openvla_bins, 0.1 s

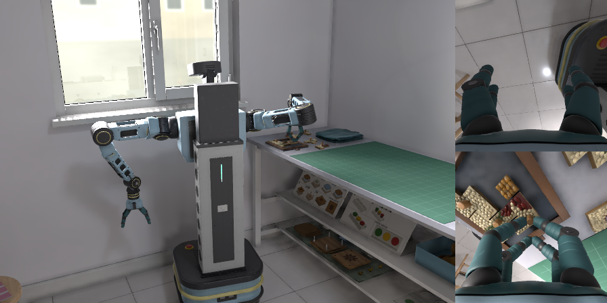R 378 -72 2252, 2 96 28, 97 5 -23, 7, tips 19 -13 131, 19 10 131, -19 7 131, -19 -4 131. L -470 362 2056, 2 96 28, 97 -9 24, 112, tips 19 66 131, 19 -66 131, -19 -66 131, -19 66 131. Base. Camera 1365, -2 -96 -28

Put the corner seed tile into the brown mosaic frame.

128 130 129 128 128 128 0 128 128 128 128 128 128 128 128 128 128 128 128 128 128 128 128 128 128 255 128 128 128 128 128 128 128 128 128 128 128 128 128 128 128
